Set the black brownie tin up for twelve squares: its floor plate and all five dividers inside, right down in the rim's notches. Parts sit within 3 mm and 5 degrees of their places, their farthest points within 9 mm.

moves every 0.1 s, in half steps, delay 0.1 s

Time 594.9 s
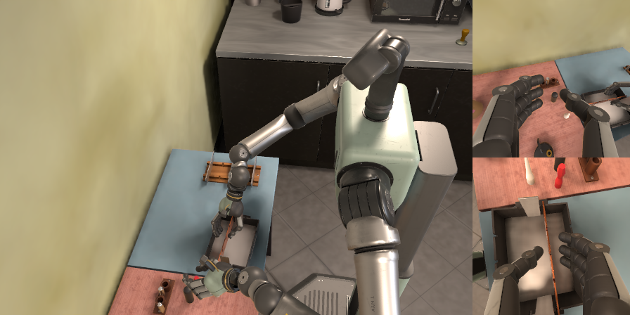C546 R475822465474586456406488532025t500478645i523521647m500520646r477521647e547757552 L459774395428557540549500587026t500523645i523479646m500479646r477479646e568734314

R513452565499498498500e511466552
R519472586499496498500
R519486600500496500500
R523496605500496500500
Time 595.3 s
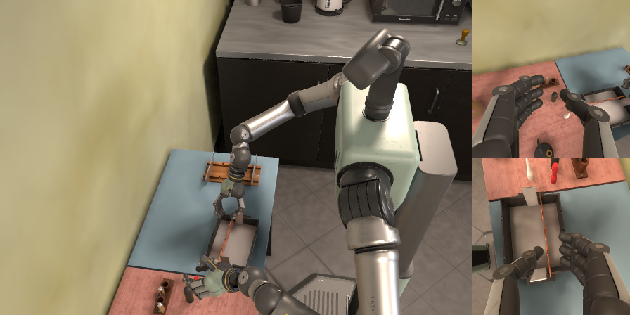C546 R479815482475586455406488531025t500478645i523521647m500521646r477521647e553750564 L459774395429557540549500587026t500523645i523479646m500479646r477479646e568733314

R521500606499496498500
R521502606499496498500
R521504606500496500500
R523504605500496500500
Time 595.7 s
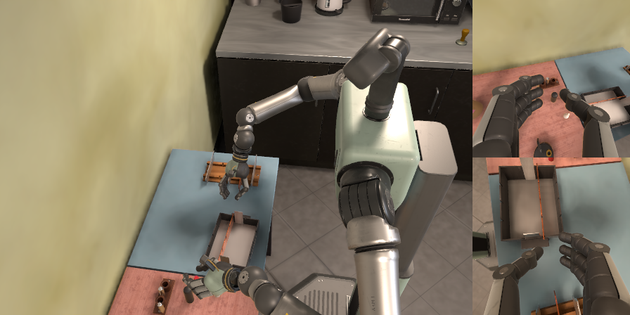C546 R484816508477586454405489528025t500478645i523521647m500521646r477521647e563743576 L459774395428557540549500587026t500523645i523479646m500479646r477479646e568733314

R523502608500496500500
R520502607500496500500
R520504605500496500500
R520506605
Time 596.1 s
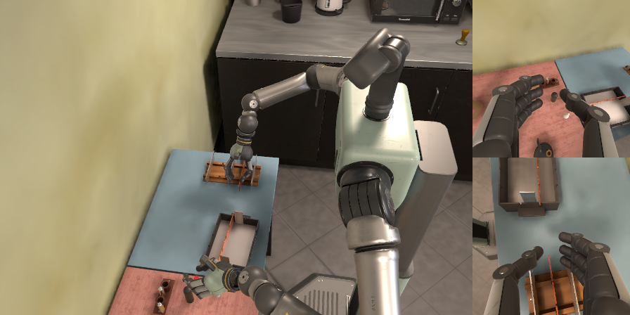C546 R487816529478586453404489525025t500478645i523521647m500521646r477521647e572734583 L459774395428557540549500587026t500523645i523479646m500479646r477479646e568733314

R520510595499498498500e516470518
R518514589499496498500e508476514
R514520569
R512524550
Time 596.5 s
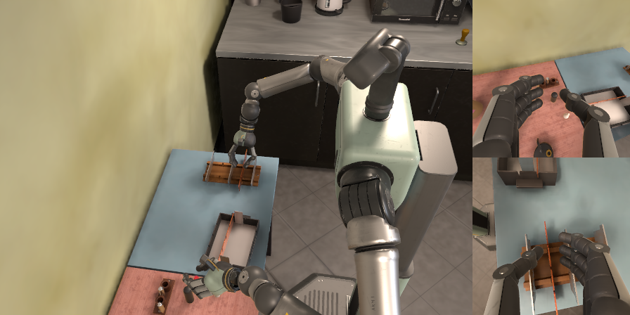C546 R491820548479585452403490523025t500478645i523521647m500521646r477521647e574730586 L459774395428557540549500587026t500523645i523479646m500479646r477479646e568734314

R510520530
R504514515
R501506504
hold
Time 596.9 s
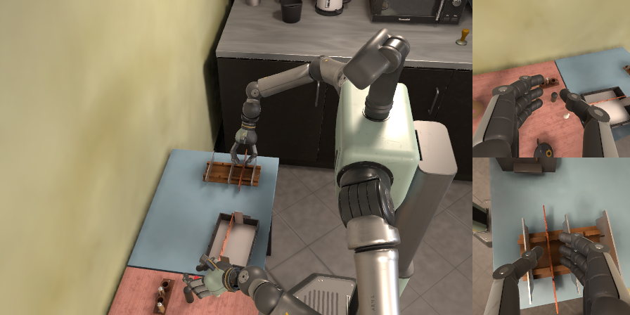C546 R492823553479585452403490523025t500478645i523521647m500521646r477521647e574730586 L459774395428557540549500587026t500523645i523479646m500479646r477479646e568734314

hold
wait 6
R503508498501498502500t500503500i500496500m500497500r500496500
R503518498t500504500i500495500m500495500r500494500
R503528498t500504500i500495500
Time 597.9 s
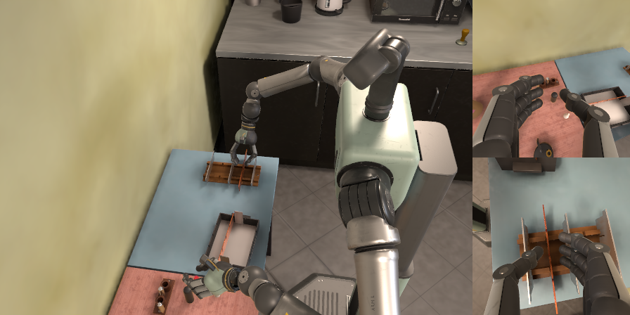C546 R492825552479586452403489522021t500480645i523518647m500519647r477518647e574731586 L459774395428557540549500587026t500523645i523479646m500479647r477479646e568734314

R503534500502500499500t500504500i500495500m500495500r500494500
R503538500t500504500i500495500m500495500r500494500
R502534499t500504500i500495500m500495500r500494500
R502528499t500504500i500495500m500495500r500494500
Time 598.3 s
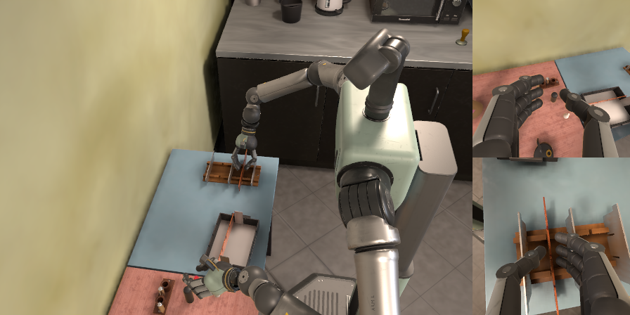C546 R492833552480586453403490522011t500484645i523513647m500513647r477512647e572735583 L459774395428557540549500587026t500523645i523479646m500479646r477479646e568734314

R502522499t500504500i500495500m500495500r500494500
R503516500t500504500i500495500m500495500r500494499
R503508500t500504500i500494500m500495500
Rt500504501m500495500r500499500
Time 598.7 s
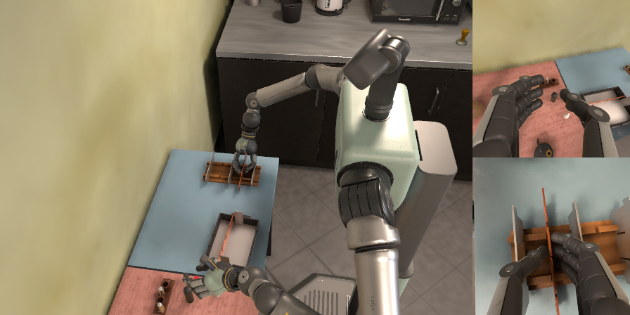C546 R492837552480586453403489522003t500488645i523508647m500508647r477506647e571737582 L459774395428557540549500587026t500523645i523479646m500479646r477479646e568734314

Rt500505498i500497499m500498499r500496499
Rt500517491i500492495m500492495r500490495
Rt500527483i500486492m500486492r500483491
Rt500528481i500484491m500484492r500482490
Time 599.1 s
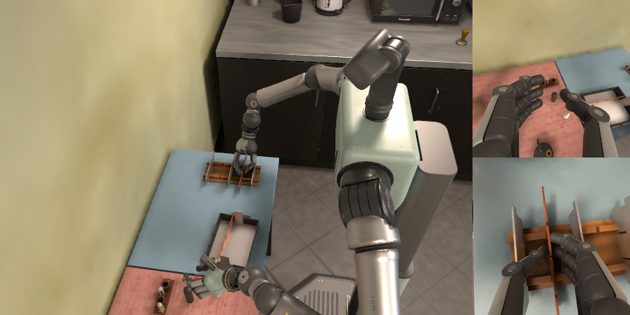C546 R492837552480586453403489522000t500490644i523506646m500506646r477505647e571737582 L459774395428557540549500587026t500523645i523479646m500479646r477479646e568734314

Rt500528482i500483492r500482491
hold
hold
R502480499i500483491
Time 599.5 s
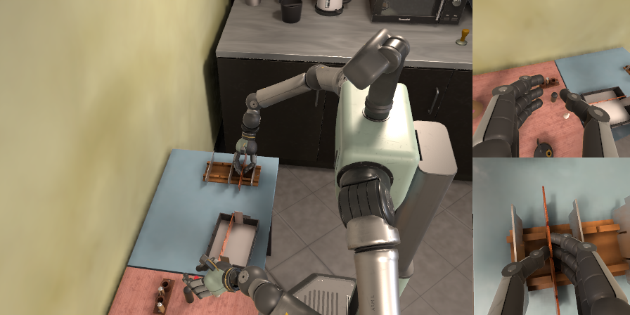C546 R492837552480586453403489522000t500491644i523505646m500505646r477505646e571737582 L459774395428557540549500587026t500523645i523479646m500479646r477479646e568734314

R503460498
R503442498
R502428493
R503420478498500501500
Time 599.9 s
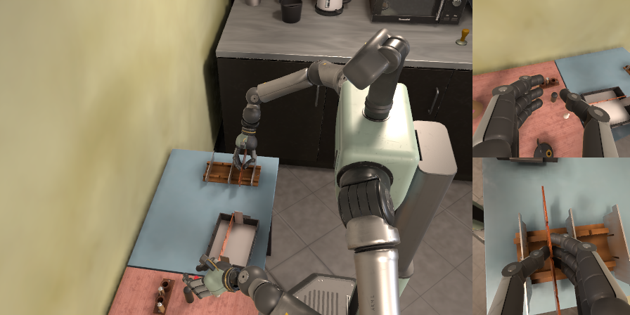C546 R492826552480586453403489522000t500491644i523505646m500505646r477505646e574732585 L459774395428557540549500587026t500523645i523479646m500479646r477479646e568734314

R503426458497502500500
R502444436497502500500
R504462418497502500500
R506480404496504501500
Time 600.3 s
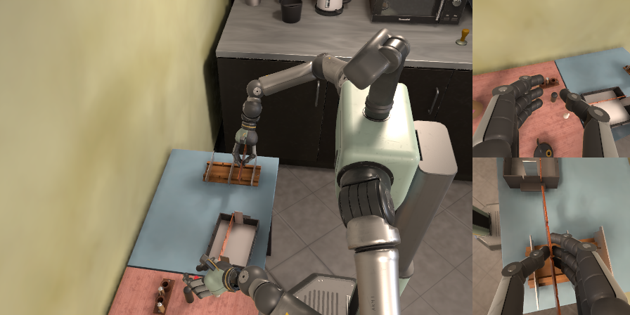C546 R492813536479585452404490524000t500491644i523505646m500505646r477505646e577729587 L459774395428557540549500587026t500523645i523479646m500479646r477479646e568734314

R505492396496504501500e492520489
R507498395496504501500
R505498392497504502500
R506500394498504501500
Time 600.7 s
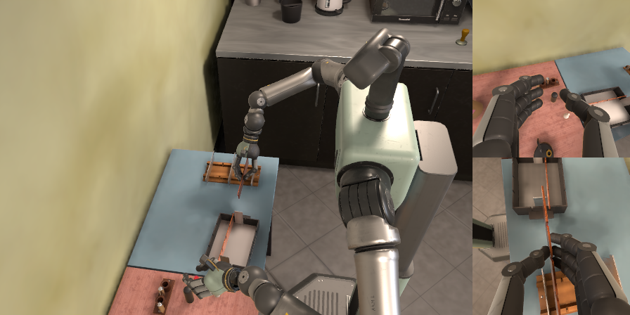C546 R493813513477584451405490528000t500491644i523505646m500505646r477505646e575735584 L459774395428557540549500587026t500523645i523479646m500479647r477479646e568734314

R504500395497504500500
R501500397496504501500
R500500396496504501500
R497500395498504501500
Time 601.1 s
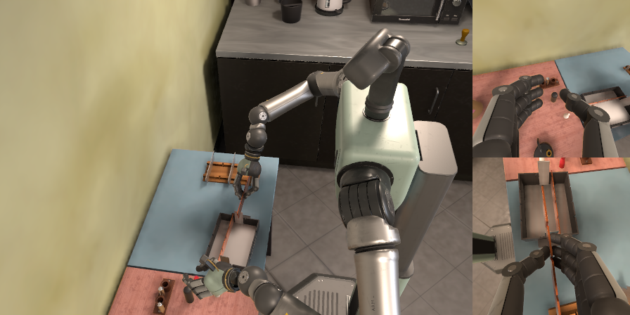C546 R493813492475583449405490531000t500491644i523505646m500505646r477505646e569745576 L459774395428557540549500587026t500523645i523479646m500479646r477479646e568734314

R491498397
R487502398e447540442
R481506404498502501500e448534439
R482514419
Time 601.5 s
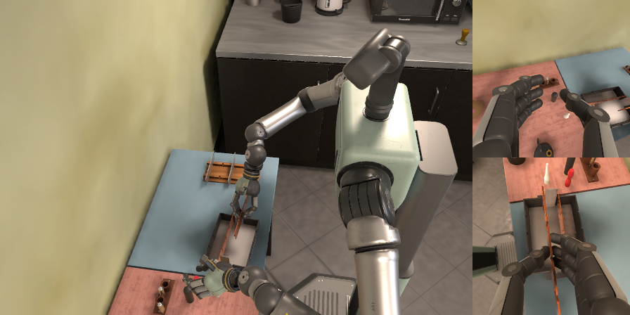C546 R490814470474582450406490532000t500491644i523505646m500505646r477505646e558754563 L459774395428557540549500587026t500523645i523479646m500479646r477479646e568733314

R488524437500500500500
R493532458
R497532480r500481490
R501526494
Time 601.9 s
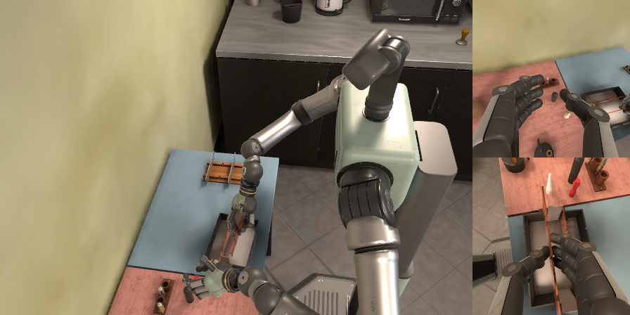C546 R487821460474583450406490532000t500491644i523505646m500505646r477505646e554759555 L459774395429557540549500587026t500523645i523479646m500479646r477479646e568734314

R502518499
hold
hold
hold
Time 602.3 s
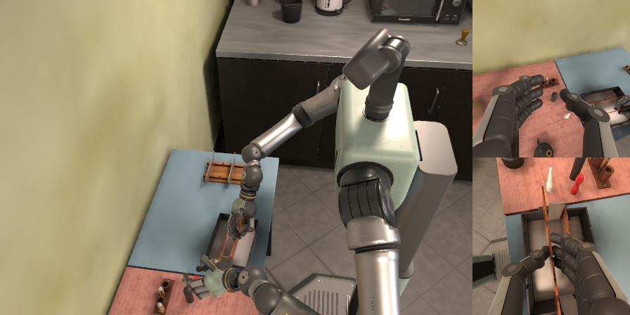C546 R487823460474582450406490532000t500491644i523505646m500505646r477505646e555760554 L459774395428557540549500587026t500523645i523479646m500479646r477479646e568734314

R502498503
hold
hold
hold
R502498503
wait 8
R503508500502500503500
R502518499504502505500
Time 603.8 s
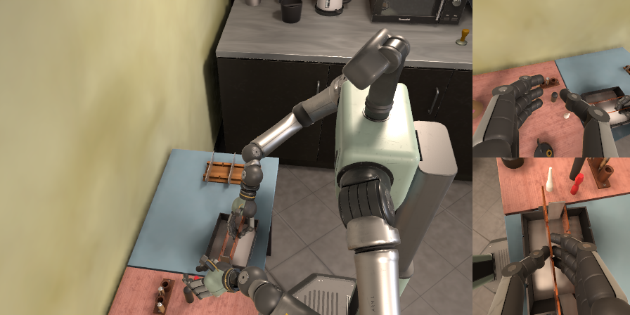C546 R487823460474582450406490532000t500491644i523505646m500505646r477505646e556760554 L459774395428557540549500587026t500523645i523479646m500479646r477479646e568734314

R502524499
R504526502501500502500
R504522505
R504512505503500500500
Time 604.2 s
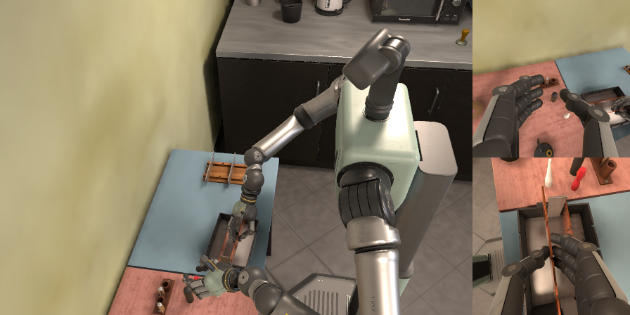C546 R487829460472583451406487532000t500491644i523505646m500505646r477505646e557762553 L459774395428557540549500587026t500523645i523479646m500479646r477479646e568734314

R502510503507500500500
R500514500509500498500
R502520499506500498500
R503522500504500499500
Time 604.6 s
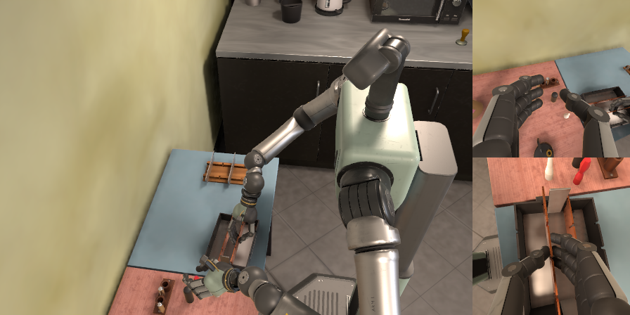C546 R487832460473585455406487532000t500491644i523505646m500505646r477505646e556763551 L459774395428557540549500587026t500523645i523479646m500479646r477479646e568734314

R503522500
R503516500
R503510500
R501506502
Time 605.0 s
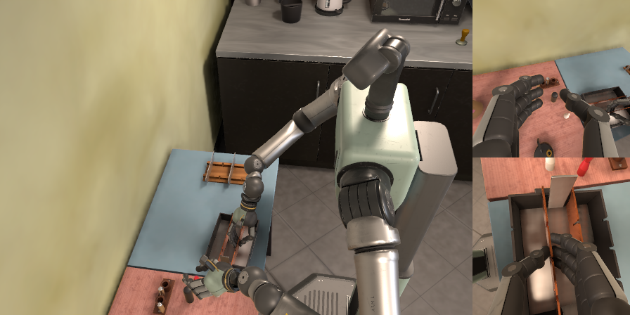C546 R487837459473586456406486531000t500491644i523505646m500505646r477505646e556764549 L459774395428557540549500587026t500523645i523479646m500479646r477479646e568734314

hold
R501500502
hold
hold
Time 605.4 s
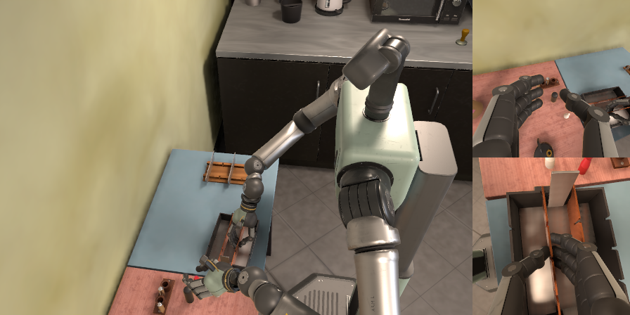C546 R487838459473586456406486532000t500491644i523505646m500505646r477505646e556764549 L459774395428557540549500587026t500523645i523479646m500479646r477479646e568734314

R503500500t500521488i500487494m500489495r500485493
Rt500507497i500495498m500496499r500495498
Rt500499500i500501500m500501500r500501500
R502502503
Ri500501500r500501500
Rt500500499m500501500
Rt500497500i500503500m500503500r500503500
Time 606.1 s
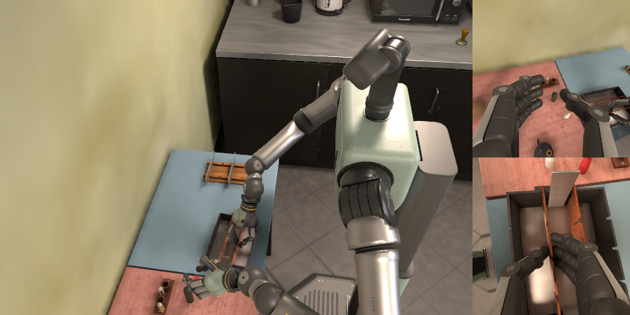C546 R487838459473586456406486532001t500489644i523507647m500507646r477507647e556764549 L459774395428557540549500587026t500523645i523479646m500479646r477479646e568734314

Rt500492500i500509499m500509499r500509499
R503496500t500488501i500511500m500510500r500512500
R503490500t500492501r500509500
R501478502t500497501
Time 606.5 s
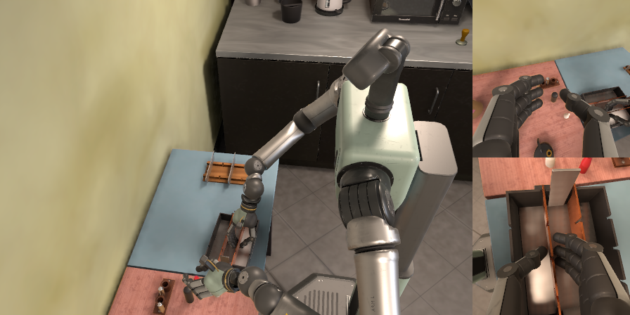C546 R487838459473586456406486531017t500481644i523516646m500515646r477516646e556764549 L459774395428557540549500587026t500523645i523479646m500479646r477479646e568734314

R501462502i500501500e487488510
R502442503
R503428508502500499500
R505428524503500498500
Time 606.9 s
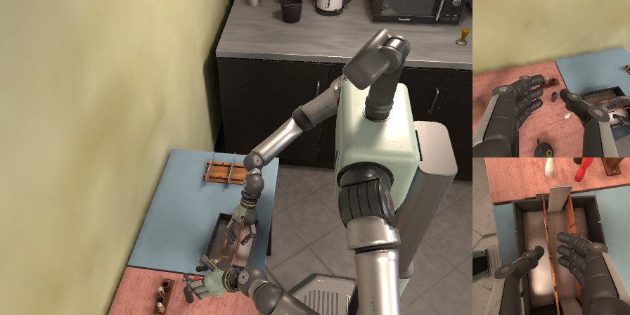C546 R487828460473586457406486532020t500479645i523518647m500518646r477518647e554761552 L459774395429557540549500587026t500523645i523479646m500479646r477479646e568734314

R508432541506498498500
R515452564510496497500
R516472585514498495500
R520490597515498494500
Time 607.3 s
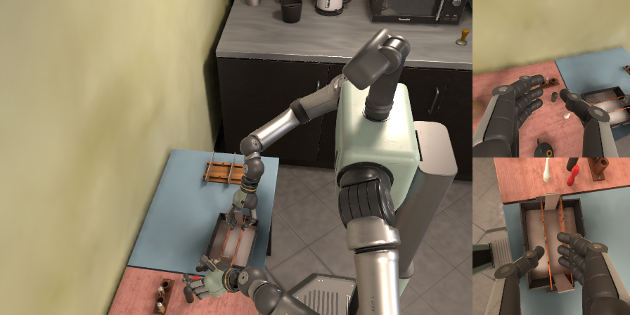C546 R490815473475590463405486529020t500480645i523518647m500518646r477518647e553755560 L459774395428557540549500587026t500523645i523479646m500479646r477479646e568734314

R522496603516496495500
R523502605516496495500e520460550
R522504603516496495500e520460547
R520504605516496495500
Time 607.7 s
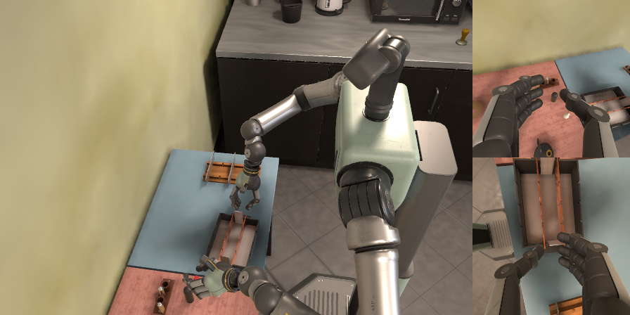C546 R494816497479594474404486525020t500480645i523518647m500518646r477518647e558746571 L459774395428557540549500587026t500523645i523479646m500479646r477479646e568734314

R520504605518496494500
R521504606519498496500e520454540
R522504603518498497500e521446542
R522504603516496495500e523452535
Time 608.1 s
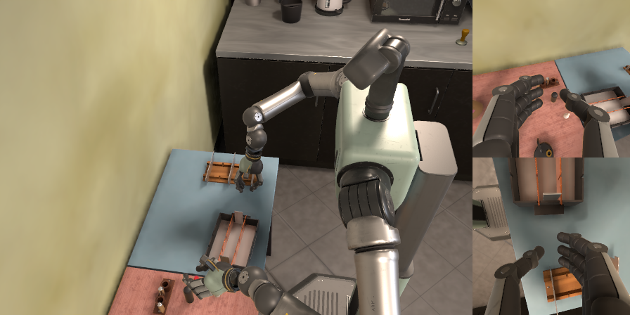C546 R498817517483597485403486521020t500480645i523518647m500518646r477518647e564736580 L459774395429557540549500587026t500523645i523479646m500479646r477479646e568734314

R521506602516496495500
R520512597516498495500
R519516586515498496500
R514522569512498496500
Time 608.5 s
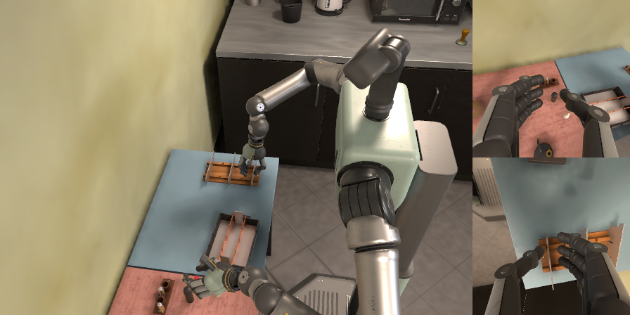C546 R502820541486599497402487517020t500480645i523518647m500518646r477518647e570730585 L459774395428557540549500587026t500523645i523479646m500479646r477479646e568734314

R511524549508498497500
R508520531506500498500
R505514514
R502506503
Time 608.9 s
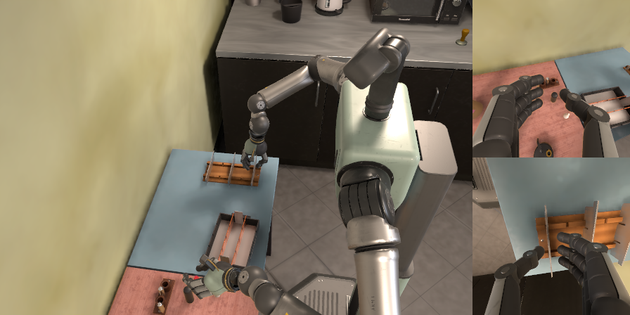C546 R504824549488599501402488516020t500480645i523518647m500518646r477518647e571729586 L459774395428557540549500587026t500523645i523479646m500479646r477479646e568733314

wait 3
R503500500
hold
hold
R502498499
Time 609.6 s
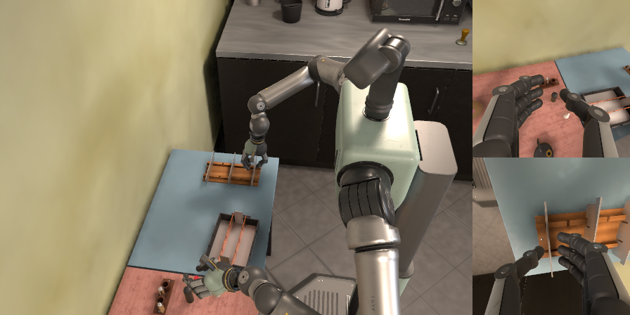C546 R504825549488599502402488516020t500480645i523518647m500518646r477518647e572730586 L459774395428557540549500587026t500523645i523479646m500479646r477479646e568733314

hold
hold
hold
R500498497
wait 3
R502508499t500504500i500497500m500497500r500497500
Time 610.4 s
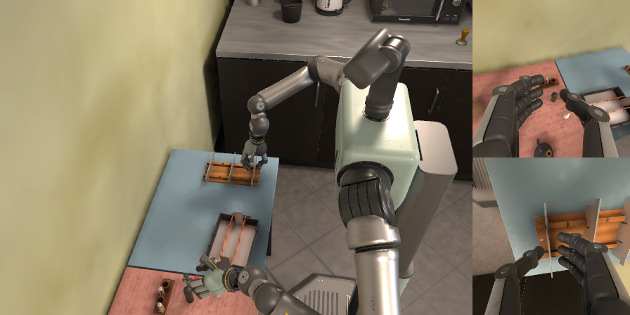C546 R504825548488599502402488516020t500480645i523518647m500518646r477518647e571730586 L459774395428557540549500587026t500523645i523479646m500479646r477479646e568733314

R502518499t500505500i500495500m500496500r500495500
R503526500501500502500t500505500i500495500
R503532500t500505500i500495500m500496500r500495500
R500530500t500505500i500495500m500496500r500495500
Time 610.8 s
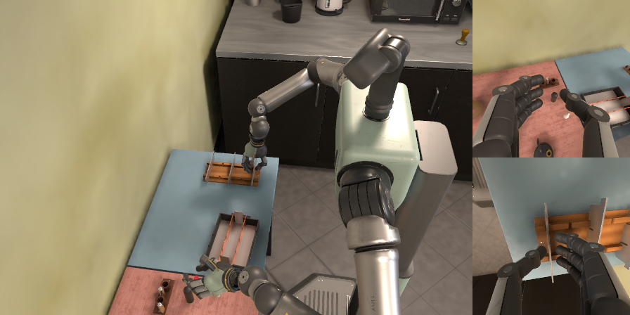C546 R504831548488599502402488516010t500485645i523513647m500513646r477513647e571732584 L459774395428557540549500587026t500523645i523479646m500479646r477479646e568733314

R500524500t500505500i500495500m500496500r500495500
R503516500t500505500i500495500m500496500r500495500
R503510500t500505500i500495500m500496500r500495500
Rt500505500i500495500m500496500r500495500
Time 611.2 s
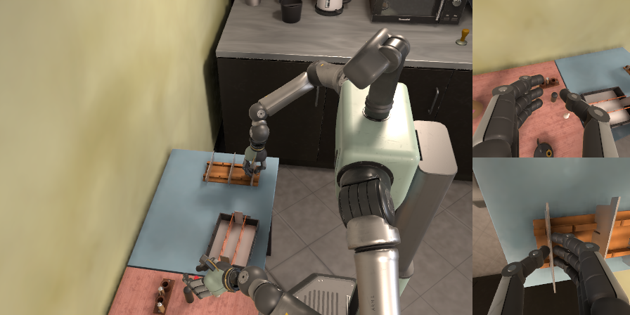C546 R504834548488599502402487516002t500490645i523508647m500509646r477508647e571734583 L459774395428557540549500587026t500523645i523479646m500479646r477479646e568733314

R502500499t500500499i500499500m500496501r500499500
Rt500502499i500498499m500500499r500498499
Rt500514493i500492496m500495497r500493496
Rt500526486i500486494m500489494r500487494
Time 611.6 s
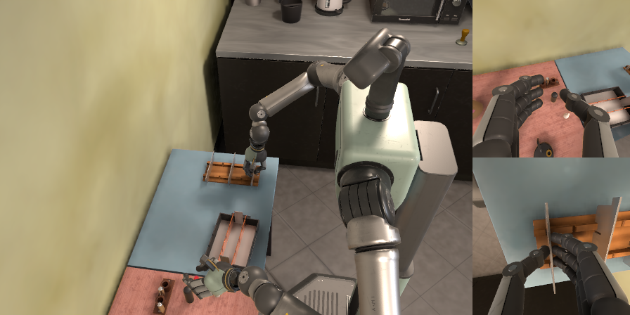C546 R504835548488599502402487516000t500491645i523507647m500507646r477507646e571734583 L459774395428557540549500587026t500523645i523479646m500479646r477479646e568734314

Rt500532479i500482491m500484492r500483491
hold
Rt500529480r500482491
R502494499t500529481
R503480500
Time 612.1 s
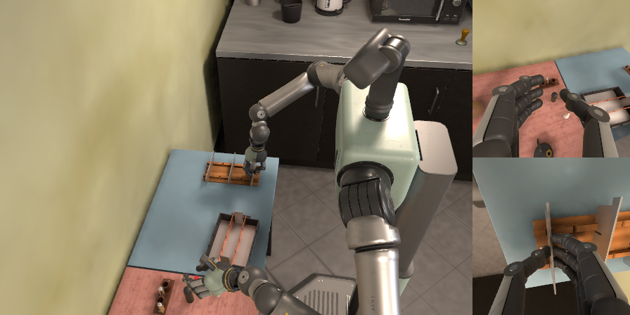C546 R504834548488599502402487516000t500493644i523507647m500507646r477507646e571734583 L459774395428557540549500587026t500523645i523479646m500479646r477479646e568733314

R501460502
R500440497500498500500
R500424490500496500500
R498422477499492498500
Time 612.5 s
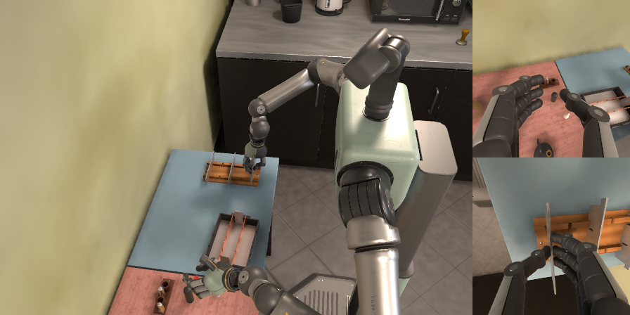C546 R503823547487599502402487515000t500493644i523507647m500507646r477507646e571730586 L459774395428557540549500587026t500523645i523479646m500479646r477479646e568734314

R493426463499484498500e469474505
R487446442497476500500e452476498
R484464427499470498500e439486488
R484484417499464498500e430490480
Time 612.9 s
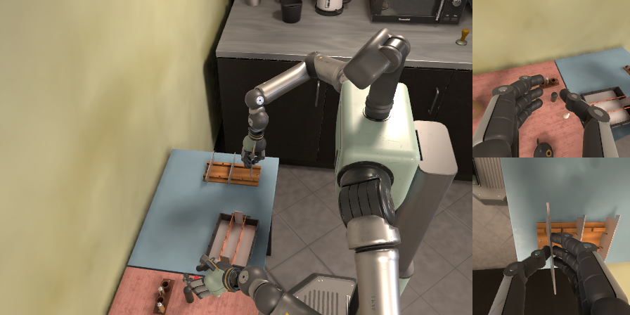C546 R501811538487599499401487501000t500493644i523507647m500507646r477507646e562725585 L459774395428557540549500587026t500523645i523479646m500479646r477479646e568734314

R481494414497462500500e423484473
R482498411496464498500i500481490e420484469
R482498411496464498500e418480463
R482500411497462500500e416474457
